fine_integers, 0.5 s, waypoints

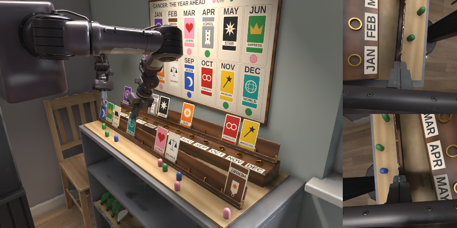R 451 7 1006, -20 44 -88, 96 -9 -26, 0. L 476 303 1005, -27 -40 -87, -96 8 26, 0. Base. Camera -184 -898 1428, 65 67 -36, 71 -71 -2
45125,663,100568,-20113,-17307,-1953,0,47621,30253,100464,18453,-18903,1394,0,0,0,0

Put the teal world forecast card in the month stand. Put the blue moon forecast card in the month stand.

50203,-491,113110,-20018,-17461,-2241,0,52731,28969,113158,18553,-18971,1586,0,-1,-8,4
